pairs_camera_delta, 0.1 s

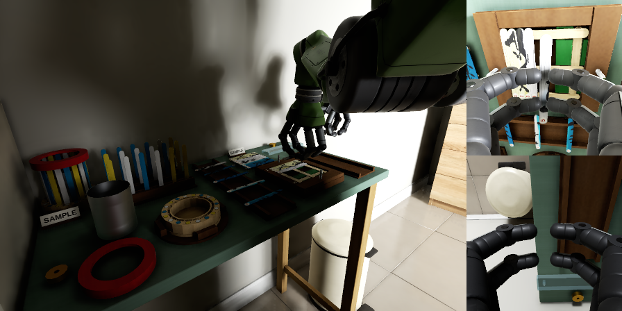R 330 -67 798, 4 95 32, -83 21 -51, 12, tips 18 -14 131, 18 14 130, -18 14 131, -18 -14 130. L 175 3 632, -2 91 42, 50 37 -78, 6, tips 18 11 130, 18 -11 130, -18 -11 130, -18 11 130. Base. Camera 280, -4 -94 -33

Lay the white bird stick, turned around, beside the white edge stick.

R: position x=+0 y=+0 z=+0 grip=-1 thumb thumb_x=+0 thumb_y=+1 thumb_z=-1 index index_x=+0 index_y=-1 index_z=+0 middle middle_x=+0 middle_y=+0 middle_z=+0 ring ring_x=+0 ring_y=+1 ring_z=+0 | L: position x=+2 y=+9 z=+6 rotation rx=+0.1 ry=-2.8 rz=-0.7 grip=-6 thumb thumb_x=+0 thumb_y=-2 thumb_z=-1 index index_x=+0 index_y=+4 index_z=-2 middle middle_x=+0 middle_y=+4 middle_z=-2 ring ring_x=+0 ring_y=-5 ring_z=-2 | base forward=+0 left=+0 turn_left=+0.0
